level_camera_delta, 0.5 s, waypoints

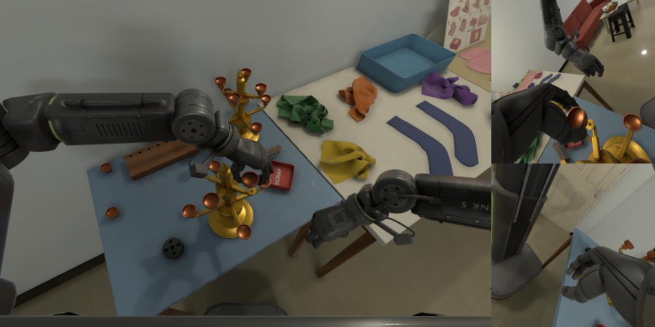R 180 546 166, 0 100 0, -97 0 -26, 20, tips 13 23 105, 20 56 105, 5 56 106, -8 34 55, -18 33 50. L 11 437 268, -1 100 -1, -100 -1 -3, 33, tips 12 -15 104, 20 -60 106, 5 -60 105, -8 -35 48, -18 -34 43. Base. Head 0 54. Camera 728, 0 81 58, 100 0 0

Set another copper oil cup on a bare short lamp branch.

R499500500500498500501t499499500i500500500m500500500r500500500l500500500 L504522504501500499485t501488498i499507499m500506498r500500500l500500500 B500500500 E501500
